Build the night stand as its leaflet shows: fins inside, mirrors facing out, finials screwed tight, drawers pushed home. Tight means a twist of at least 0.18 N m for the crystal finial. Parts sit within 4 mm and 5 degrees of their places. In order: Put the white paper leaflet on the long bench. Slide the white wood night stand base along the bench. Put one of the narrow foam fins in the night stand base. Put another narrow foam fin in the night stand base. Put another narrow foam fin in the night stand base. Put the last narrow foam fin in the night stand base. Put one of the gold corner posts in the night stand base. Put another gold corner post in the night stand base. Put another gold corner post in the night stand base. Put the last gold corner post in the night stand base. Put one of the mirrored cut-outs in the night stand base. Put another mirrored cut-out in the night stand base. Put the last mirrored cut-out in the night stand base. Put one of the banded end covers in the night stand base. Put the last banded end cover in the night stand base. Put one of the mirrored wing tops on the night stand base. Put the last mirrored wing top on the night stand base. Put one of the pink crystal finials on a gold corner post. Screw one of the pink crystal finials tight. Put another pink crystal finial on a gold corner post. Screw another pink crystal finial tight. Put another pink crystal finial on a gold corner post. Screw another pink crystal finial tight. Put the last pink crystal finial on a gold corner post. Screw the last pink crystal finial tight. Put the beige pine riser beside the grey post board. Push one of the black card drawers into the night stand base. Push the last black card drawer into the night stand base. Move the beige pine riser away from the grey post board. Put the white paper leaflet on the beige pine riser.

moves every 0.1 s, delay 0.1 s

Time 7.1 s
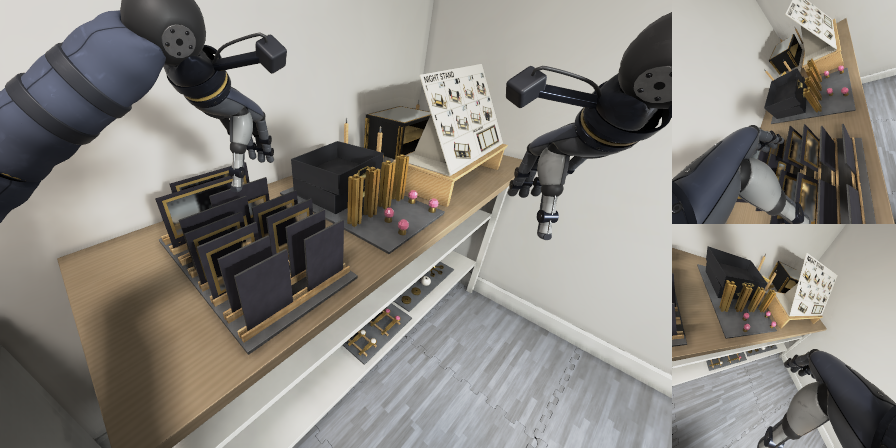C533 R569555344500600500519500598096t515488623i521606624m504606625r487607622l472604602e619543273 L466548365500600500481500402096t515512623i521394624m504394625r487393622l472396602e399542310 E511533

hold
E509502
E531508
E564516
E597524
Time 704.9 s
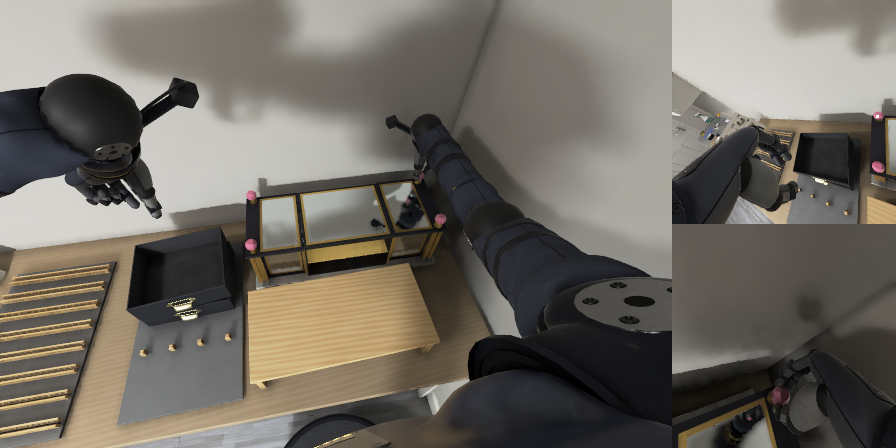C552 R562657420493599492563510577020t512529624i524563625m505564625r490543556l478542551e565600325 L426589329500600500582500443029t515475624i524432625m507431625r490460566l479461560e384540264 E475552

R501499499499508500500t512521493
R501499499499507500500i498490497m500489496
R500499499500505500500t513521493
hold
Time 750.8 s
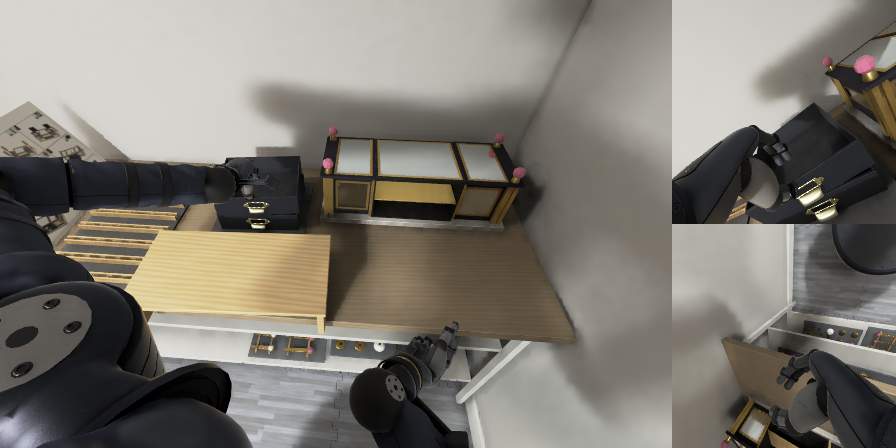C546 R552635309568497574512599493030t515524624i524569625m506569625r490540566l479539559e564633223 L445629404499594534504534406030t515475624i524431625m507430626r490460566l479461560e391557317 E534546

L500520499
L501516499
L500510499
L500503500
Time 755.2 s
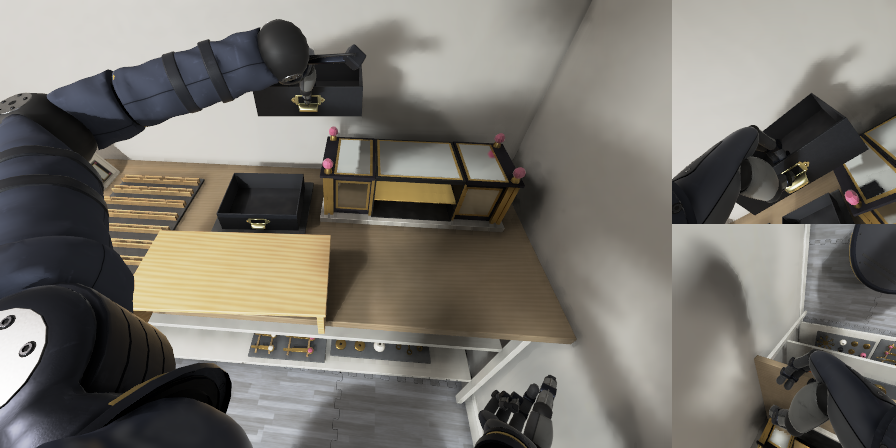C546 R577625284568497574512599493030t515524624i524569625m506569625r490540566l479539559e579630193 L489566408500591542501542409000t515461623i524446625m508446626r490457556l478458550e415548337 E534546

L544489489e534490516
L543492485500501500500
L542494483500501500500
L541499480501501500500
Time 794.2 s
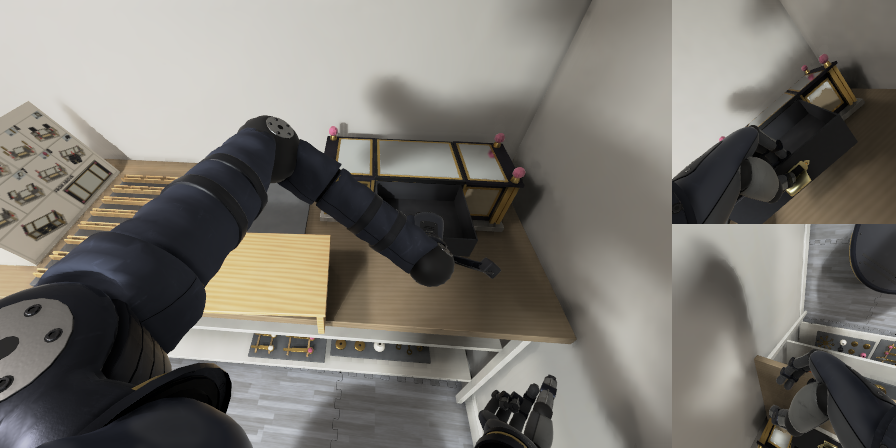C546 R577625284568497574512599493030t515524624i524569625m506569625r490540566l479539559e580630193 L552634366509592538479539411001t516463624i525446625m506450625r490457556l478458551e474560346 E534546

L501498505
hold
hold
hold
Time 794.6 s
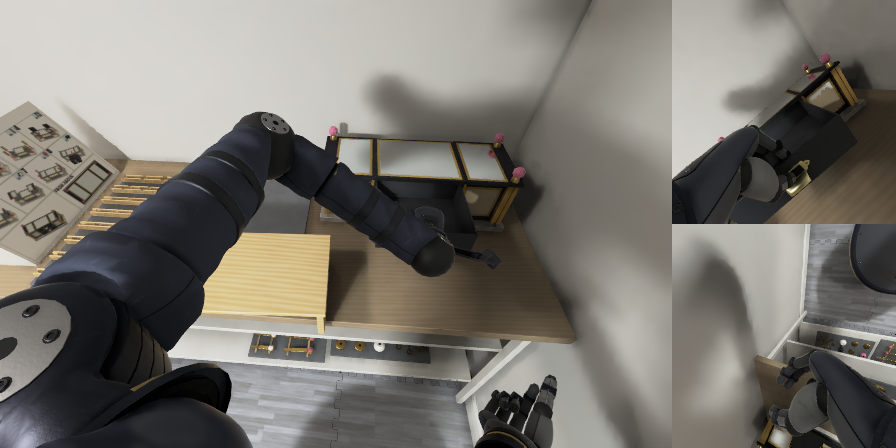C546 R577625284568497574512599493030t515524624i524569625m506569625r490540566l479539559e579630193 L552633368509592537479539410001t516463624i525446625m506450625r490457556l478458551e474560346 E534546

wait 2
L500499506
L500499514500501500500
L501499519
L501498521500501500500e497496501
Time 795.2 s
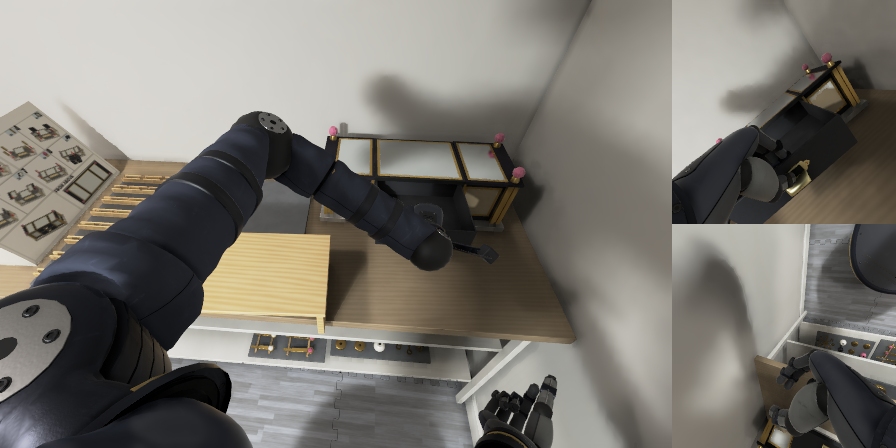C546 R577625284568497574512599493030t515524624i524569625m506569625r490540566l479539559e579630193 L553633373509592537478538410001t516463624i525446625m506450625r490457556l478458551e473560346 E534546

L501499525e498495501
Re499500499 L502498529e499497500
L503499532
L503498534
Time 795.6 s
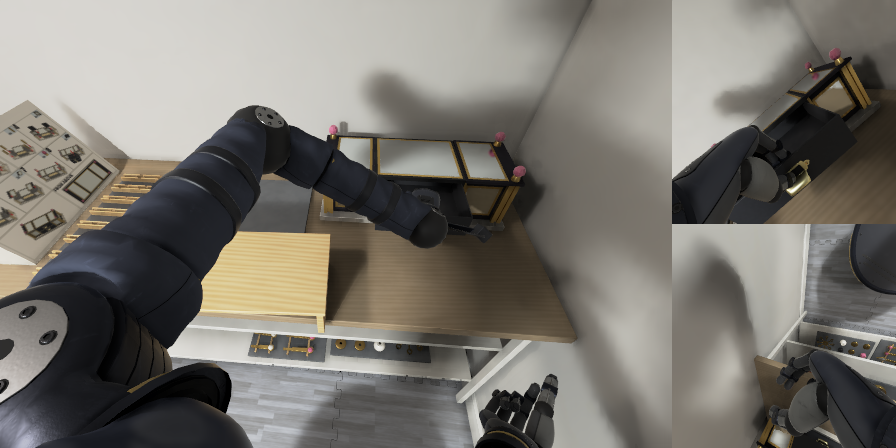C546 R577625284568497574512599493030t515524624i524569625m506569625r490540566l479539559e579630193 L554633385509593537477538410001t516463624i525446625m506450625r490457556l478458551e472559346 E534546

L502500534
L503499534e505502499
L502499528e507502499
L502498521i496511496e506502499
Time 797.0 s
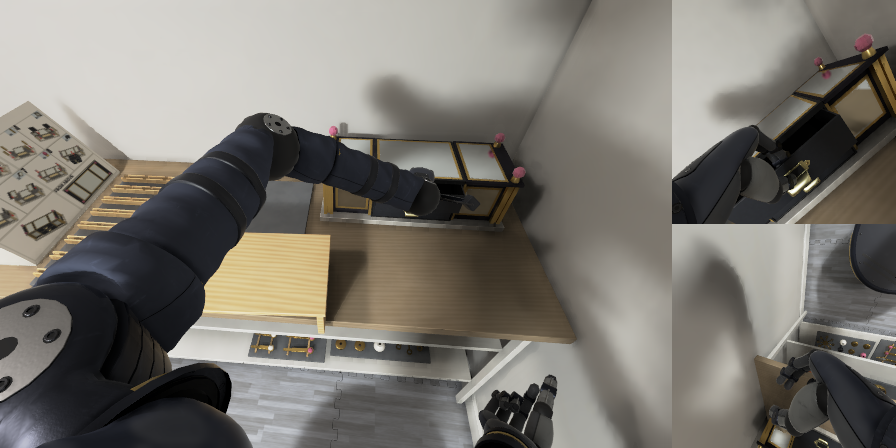C546 R577625284568497574512599493030t515524624i524569625m506569625r490540566l479539559e579630193 L555633402509593536477538410005t516466624i524444626m507447625r490457556l478458551e475560346 E534546

Lt499507500i500491500m500489500r500501502l500501501
Lt499507500i500492500m499489500r500500504l501503503
Lt500502500i500495500r500501504l501502505
Lt500499500r500503504
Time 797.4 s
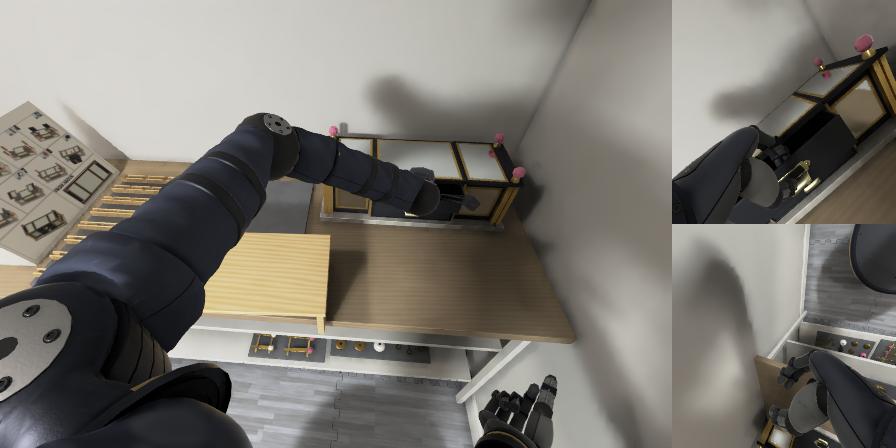C546 R577625284568497574512599493030t515524624i524569625m506569625r490540566l479539559e579630193 L555633402509593537477538410021t515473624i524436626m506437625r490457560l479461554e475560346 E534546

Lr500502504l500500502
L500496500r500501505l500500502
L500487500
L499481497503499500500t500495500i500505500m500504500l501500503
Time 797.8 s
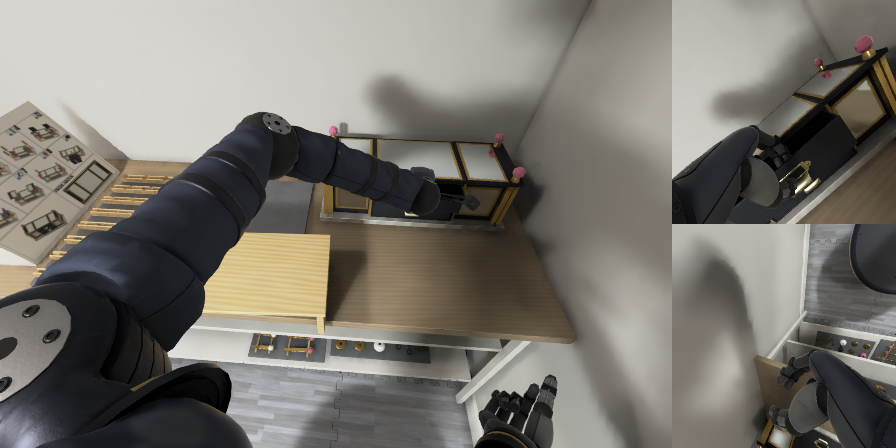C546 R577625284568497574512599493030t515524624i524569625m506569625r490540566l479539559e579630193 L555631402509593537477538410020t515471624i524435625m506436625r490460565l478461557e474559346 E534546

L499481492509496499500r500500501
L500488486516494497500t500496500i500506500m500505500e508500498
L500496481522492496500t500496500i500506500m500505500
L501504481524492496500t500496500i500506500m500505500
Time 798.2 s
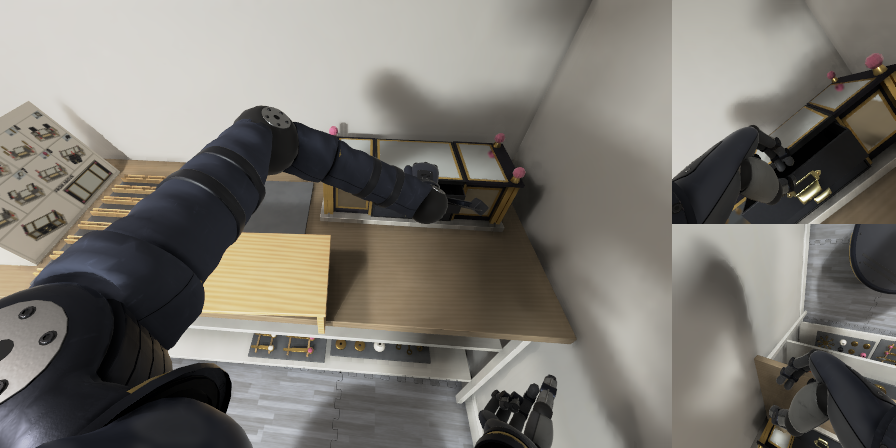C546 R577625284568497574512599493030t515524624i524569625m506569625r490540566l479539559e579630193 L555625398509582556486557419009t515466624i524442626m506441625r490460566l479461559e477559345 E534546

L501511483522492497500t500496500i500506500m500505500
L500516491516494498500t500496500i500505499m500505500
L500521501508497499500t500496500m500505500
L501518511t500496500i500502500e510514493
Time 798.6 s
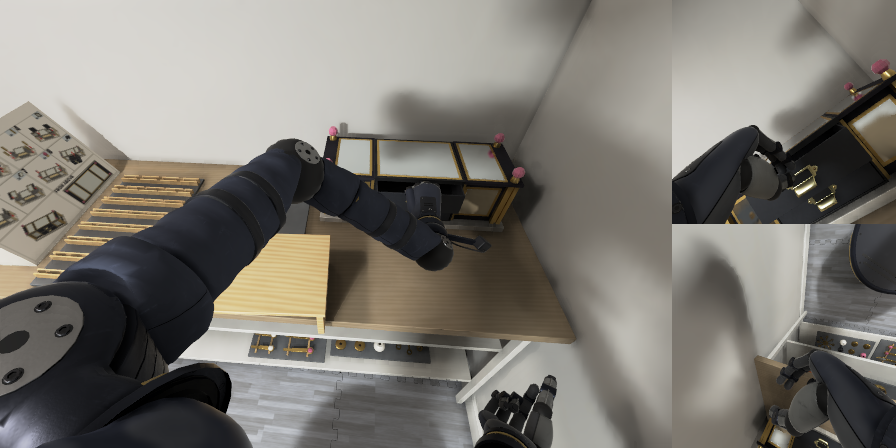C546 R577625284568497574512599493030t515524624i524569625m506569625r490540566l479539559e579630193 L554629394506567574494574433000t515461624i524449625m506447625r490460566l479461559e483568342 E534546

L501510517t500499500i499500500m500501500e507506496
L502503521t500491497i499505498m500504498r500500499l500500499
L501501522t502480492i497510496m499510495r500500497l500500498
L501501521t502478490i497511495m499511494l501500497
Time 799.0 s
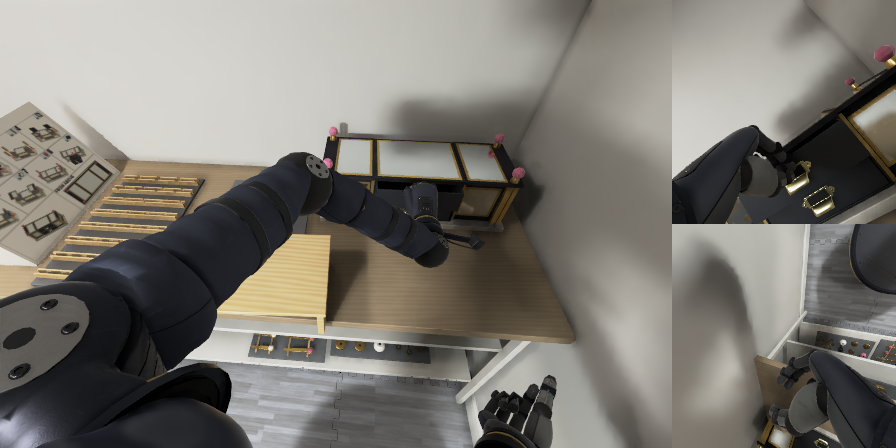C546 R577625284568497574512599493030t515524624i524569625m506569625r490540566l479539559e579630193 L556633402506566575494575434000t515458624i524450625m506450625r490460566l479461559e487572340 E534546

L501502518t501488495i498507497m500506497r500500497
L501501514t500498499i500503499m501501500r500500497l501499497
L501501511t500499500i500502500m500499500r500500497
L501502508t500498499i500501500m499500500r500500497l500500498
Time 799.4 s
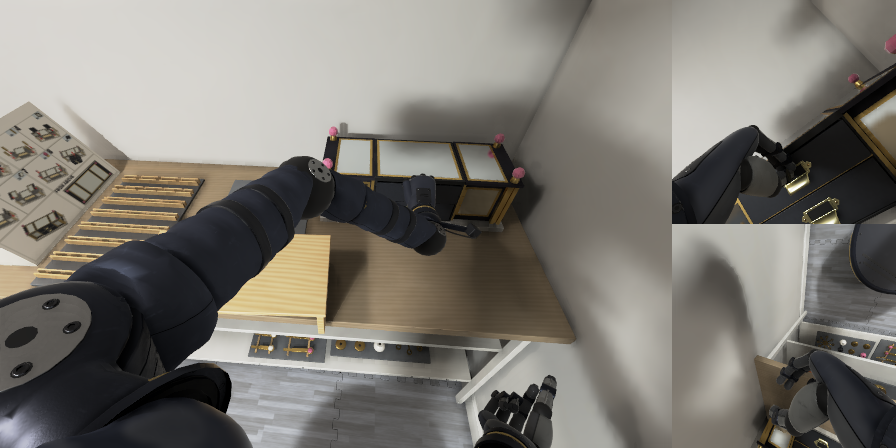C546 R577625284568497574512599493030t515524624i524569625m506569625r490540566l479539559e579630193 L556633409506567574494575434000t515458624i524450626m506451625r490460561l479460555e488574339 E534546

Lt500498499r500499498l500499499
hold
Lr500499500l500500501
hold
L498502499r500500501
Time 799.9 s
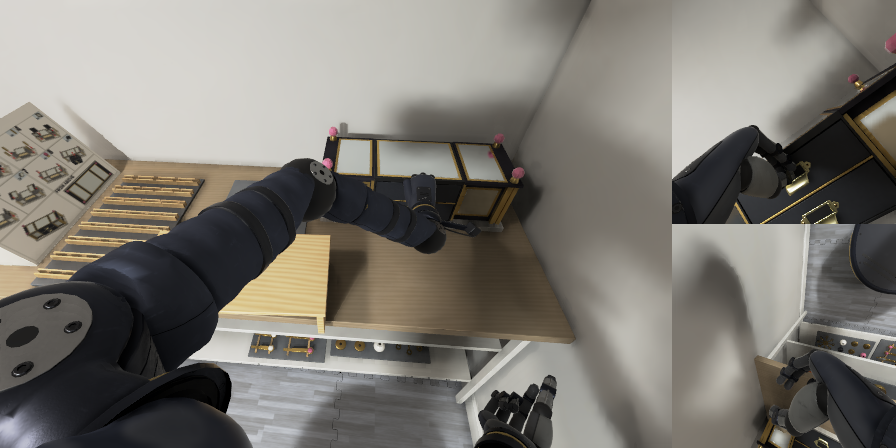C546 R577625284568497574512599493030t515524624i524569625m506569625r490540566l479539559e579630193 L556633409506566575494575434000t515459624i524450625m505452624r490459560l479460554e488574339 E534546

L498502492i499502500
L498499483t500499499i500500499m500498500
L498494476t500506500i500495500m501491501r500500502l500500502
L498489473t500514501i501488500m501485501r500502503l500501504
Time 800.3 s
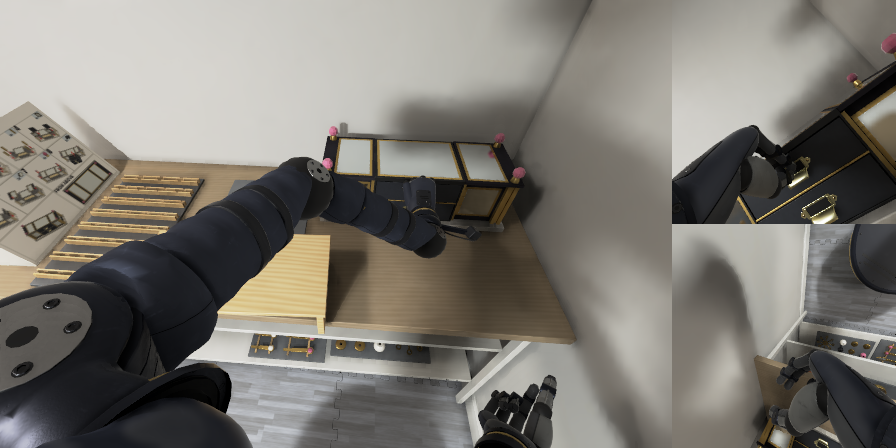C546 R577625284568497574512599493030t515524624i524569625m506569625r490540566l479539559e579630193 L556633404506567574494574433000t515460624i523451625m505450625r490459561l479460555e486573340 E534546

L498484473t500516501i502481501m500483501r500502503l500501504
L498481473t500511501i500485500m500488500r500500502
L497481473500500500500t500505500i499490499r500500502
L498483476i499496499e498487503
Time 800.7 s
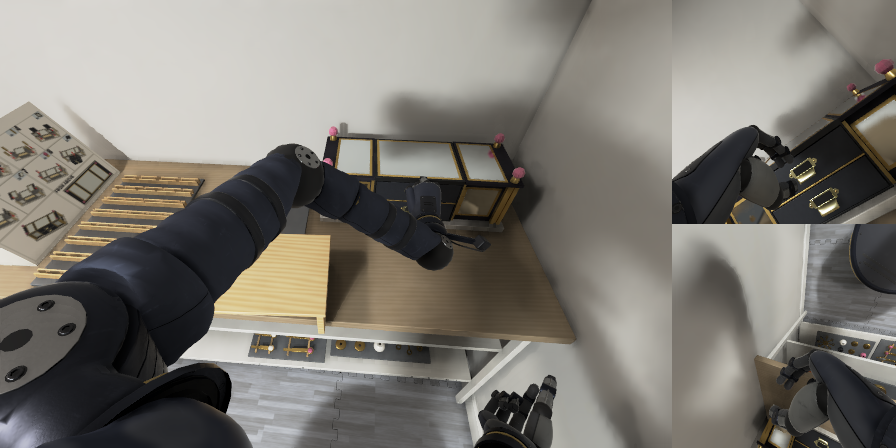C546 R577625284568497574512599493030t515524624i524569625m506569625r490540566l479539559e579630193 L555626392506567574494575434028t515475625i524433626m506431626r490460564l478461559e482568342 E534546

L498486480r500499502
L499490487
L500496494
L500499499
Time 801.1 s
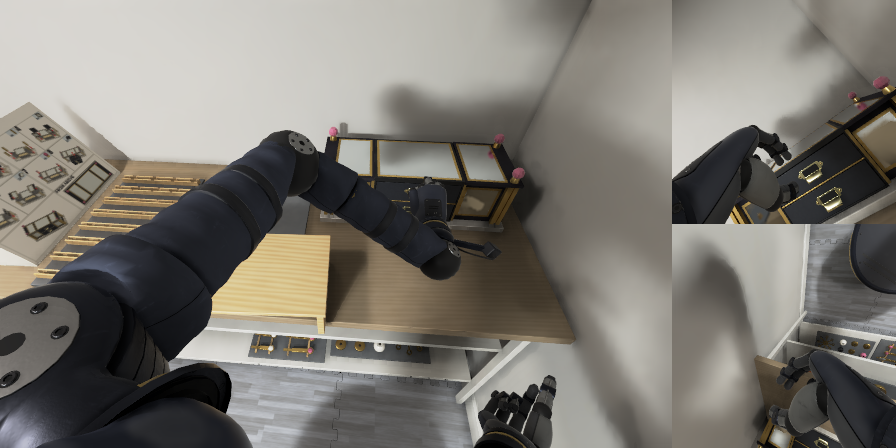C546 R577625284568497574512599493030t515524624i524569625m506569625r490540566l479539559e579630193 L554621385506567574494575434030t515476624i524431625m506430626r490460566l478461559e482565343 E534546

hold
hold
L501505507t500494500i500505500m500506500
L502510515
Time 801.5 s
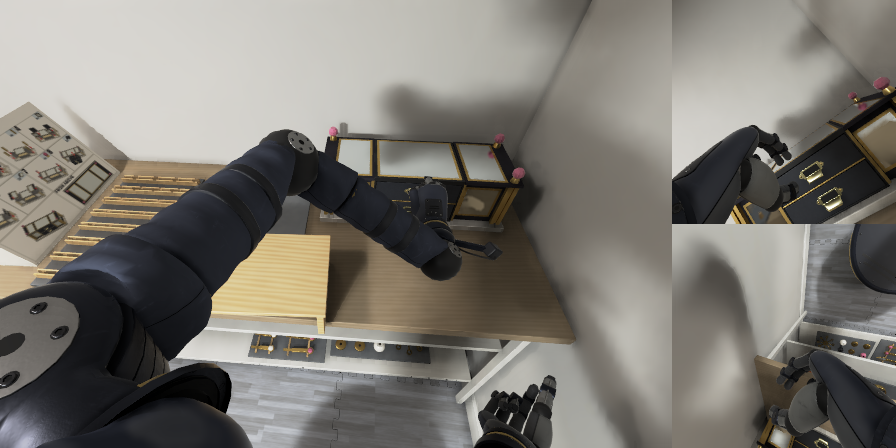C546 R577625284568497574512599493030t515524624i524569625m506569625r490540566l479539559e579630193 L554621385506567574494575434030t515476624i524431625m506430626r490460566l478461559e482565343 E534546

L502514522t500495500i500505500m500506500
L502515525t500495500i500505500m500506500
L502516526t500496500i500505500m500506500e507509496
L502516525t500495500i500505500m500506500
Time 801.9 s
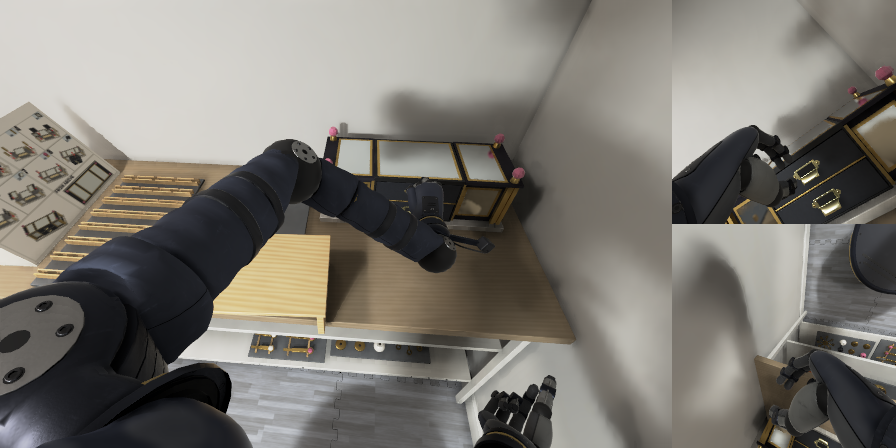C546 R577625284568497574512599493030t515524624i524569625m506569625r490540566l479539559e579630193 L555627395506567574494575434015t515468625i524438625m506439626r490460566l478461559e484570341 E534546

L502514525t500495500i500505500m500506500
L501513524t500495500i500505500m500506500
L501508519t500495500i500505500m500506500
L501503514t500495500i500506500m500504499
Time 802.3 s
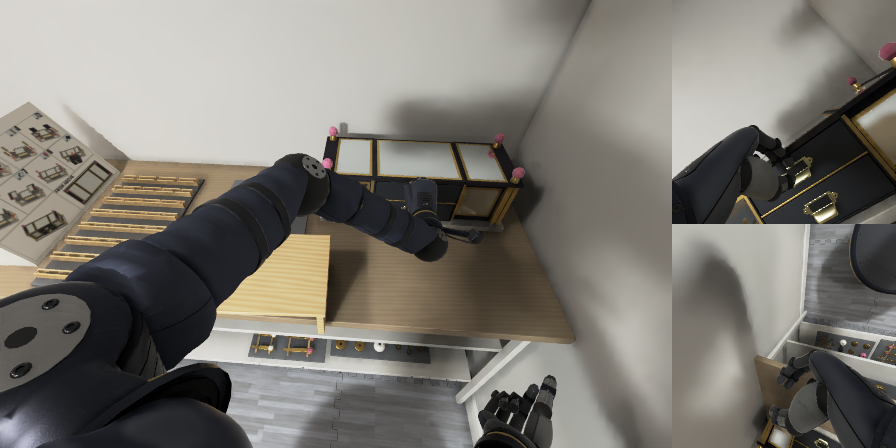C546 R577625284568497574512599493030t515524624i524569625m506569625r490540566l479539559e579630193 L556632404506567574494575434004t515463625i524443626m506446626r490460566l478461559e486573340 E534546

L501499510t500495500i500505500
L501499508t500492497i499505498m500504498r500500499
Lt502481492i498509496m499508496r500500497l501499498
Lt501488495i499504498m500503498l501499497
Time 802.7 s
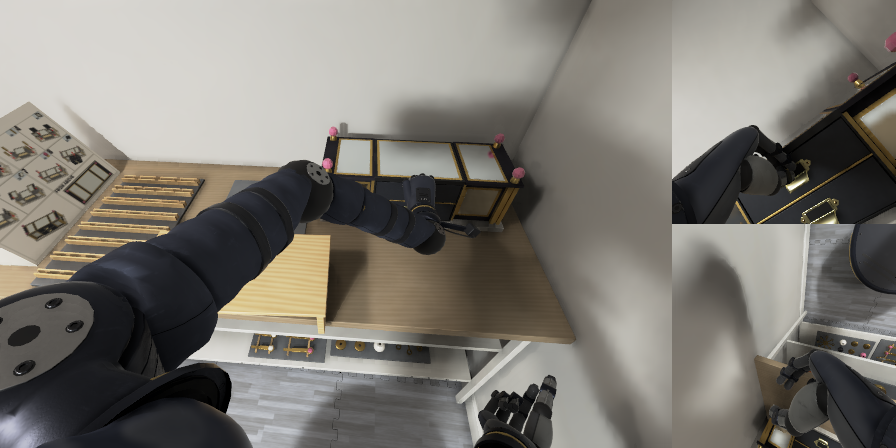C546 R577625284568497574512599493030t515524624i524569625m506569625r490540566l479539559e579630193 L556633410506567574494575434000t516459625i523450625m506453624r490460566l478461559e487575339 E534546

L500501503t500496499i500501500m500499501r500500497
Lr499500497l500500498
Ll500500498
L499501502r500499498
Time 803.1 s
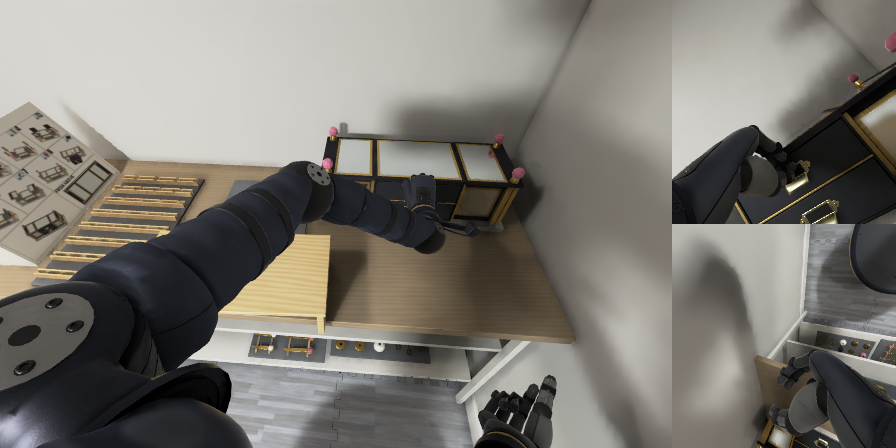C546 R577625284568497574512599493030t515524624i524569625m506569625r490540566l479539559e579630193 L556633410506566574494575434000t516459625i524450625m506453624r490460562l479460556e487575339 E534546

L499501495r500499499
L498500487t500496498i500499500m500498500
L498496479t500501499i500496500m501495500r500500501l500500501e496492504
L497492475t499511501i500489501m501488501r500500502l500500503e496489505
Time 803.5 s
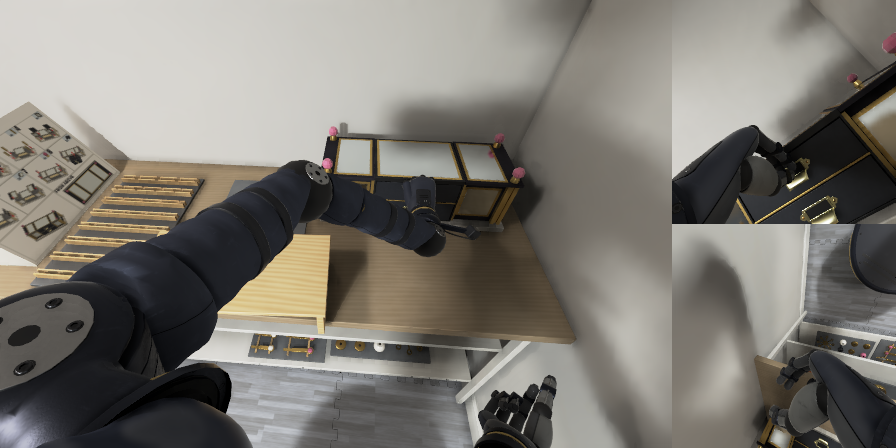C546 R577625284568497574512599493030t515524624i524569625m506569625r490540566l479539559e579630193 L556633406506567574494575434000t516458624i524449625m506451625r490459561l479460555e486575339 E534546

L498487473t499517501i500485501m500485501l500500503
L498484472i500486500m500485500r500500502
L498481473r500500502l500500502
L497481474r500500502
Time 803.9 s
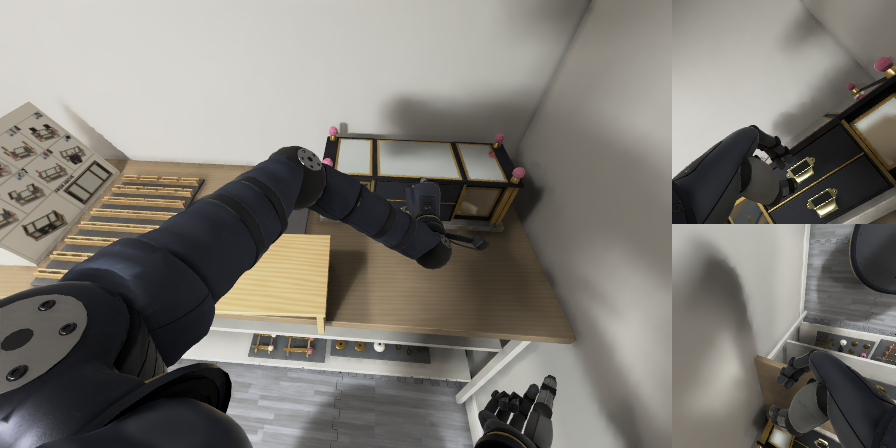C546 R577625284568497574512599493030t515524624i524569625m506569625r490540566l479539559e579630193 L555627394506567574494575434026t515474625i524433626m506434625r490459563l478460558e483569342 E534546

L498483477r500500502e498488503
L499488483l501501501e499489502
L500493491r500501501
hold
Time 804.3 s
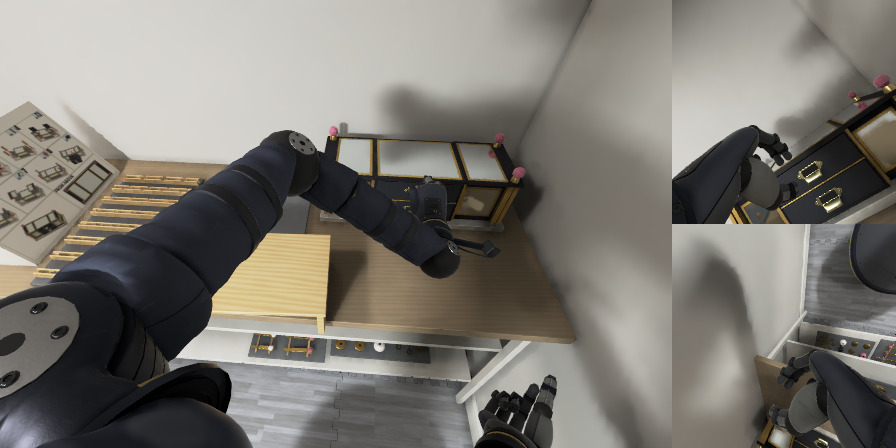C546 R577624284568497574512599493030t515524624i524569625m506569625r490540566l479539559e579630193 L554620385506567574494575434030t515475625i524431626m506431625r490459565l479461560e482564343 E534546

hold
hold
hold
R500497500e500496499 L500497499e500497500
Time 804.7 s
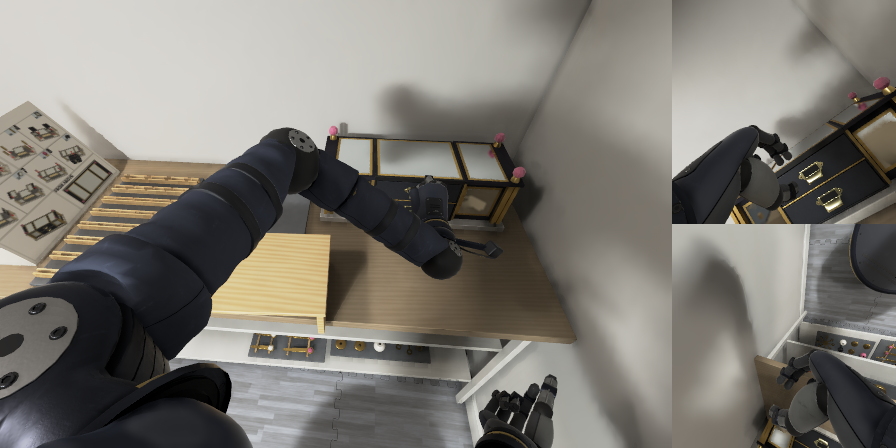C546 R577624284568497574512599493030t515524624i524569625m506569625r490540566l479539559e579630193 L554620385506567574494575434030t515476625i524431626m506431625r490460566l479461560e482564343 E534546

R500491500e500490499 L500491499e500491500
R500485500e500484499 L500484500e500485500
R500480499e500480500 L499479500e500480500
R500475499e500479502 L499475500e499477501
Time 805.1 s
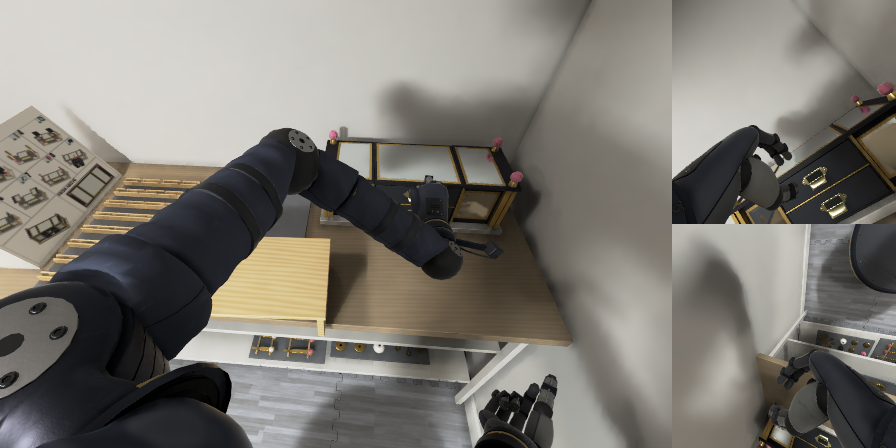C546 R577624284568497574512599493030t515524624i524569625m506569625r490540566l479539559e579630193 L554620385506567574494575434030t515476625i524431626m506431625r490460566l479461560e482564343 E534546

R500473500e500480503 L500474500e499476501
R500476500e500480502 L500477500e500478500
R500479500e500480501 L500479500e500480500
R500481500e500480500 L500481500e500481500
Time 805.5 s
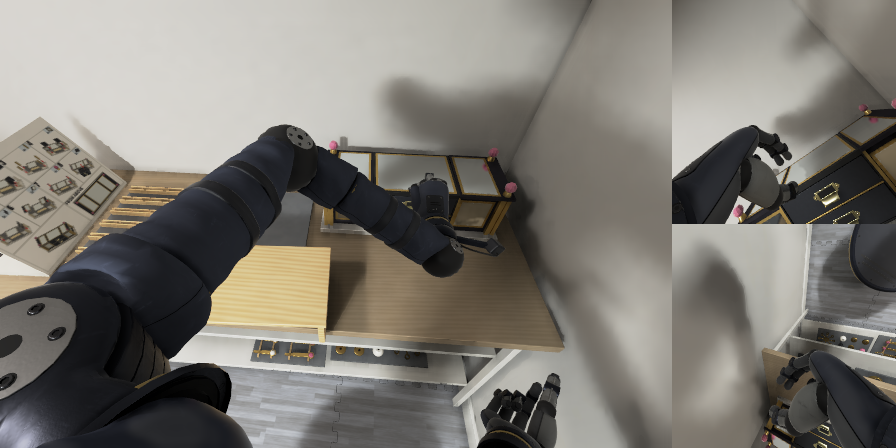C546 R577623284568497574512599493030t515524624i524569625m506569625r490540566l479539559e579630194 L554618385506567574494575434030t515476625i524431626m506431625r490460566l479461560e482563343 E534546

R499481500e500480500 L500480500e500481500
R499481500e500479499 L500481499e501481500
R500479500e500479500 L500479499e501479500
R500479500e500479500 L500479500e501479500
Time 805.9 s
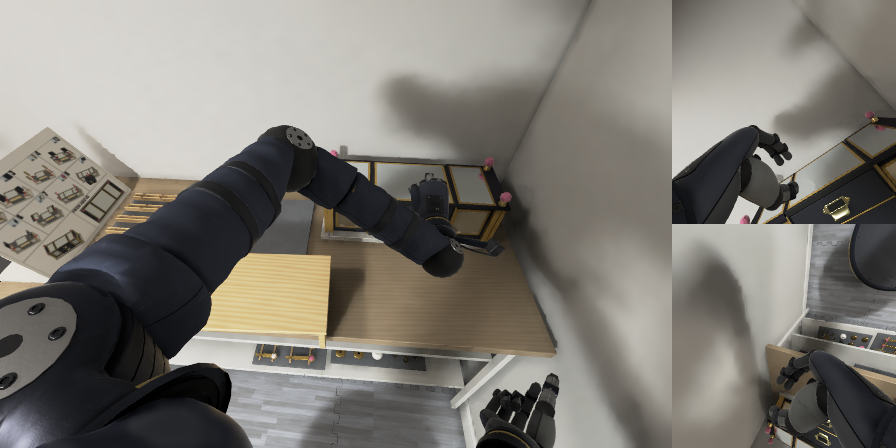C546 R577623284568497574512599493030t515524624i524569625m506569625r490540566l479539559e579631194 L554619385506567574494575434030t515476625i524431626m506431625r490460566l479461560e482565343 E534546

R500479500e500479500 L500480500e500480500
R500480500e500479499 L500480500e500480500
R500479500e500479500 L500479500e500479500
R500479500e500479500 L500478500e500479500
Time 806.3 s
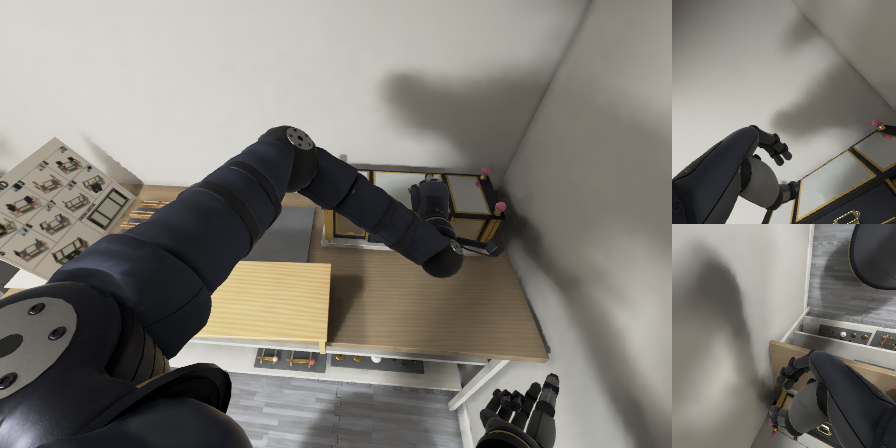C546 R577623284568497574512599493030t515524624i524569625m506569625r490540566l479539559e579630194 L554619385506567574494575434030t515476625i524431626m506431625r490460566l479461560e482564343 E534546

R500480500e500479499 L500480500e501480500
R500485500e500479497 L500485500e502482499
R500490500e501484497 L500491500e502488499
hold
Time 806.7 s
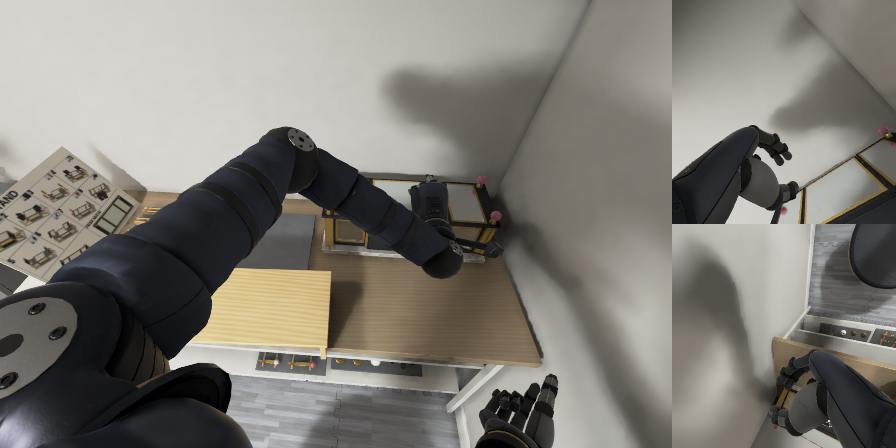C546 R577625284568497574512599493030t515524624i524569625m506569625r490540566l479539559e579630193 L554620385506567574494575434030t515476625i524431626m506431625r490460566l479461560e482564343 E534546

hold
R500500500
hold
hold
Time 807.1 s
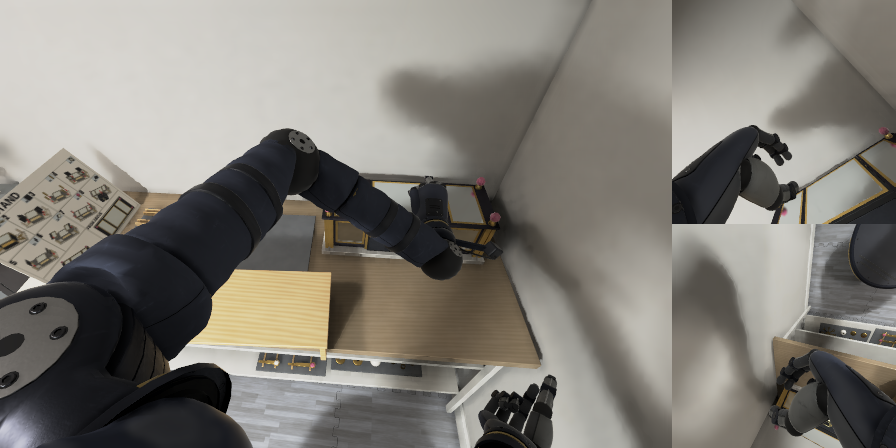C546 R577625284568497574512599493030t515524624i524569625m506569625r490540566l479539559e579630193 L554621385506567574494575434030t515476625i524431626m506431625r490460566l479461560e482565343 E534546

hold
B500500504
B500500511
B500500519
B500500526
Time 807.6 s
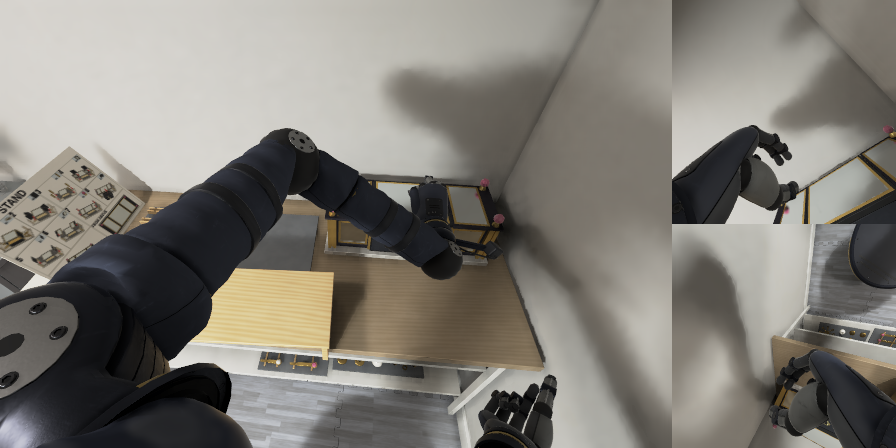C546 R577625284568497574512599493030t515524624i524569625m506569625r490540566l479539559e579630193 L554620385506567574494575434030t515476625i524431626m506431625r490460566l479461560e482564343 E534546

L498500501 B500500532
B500500538
B500500545
R499500500 B500500551
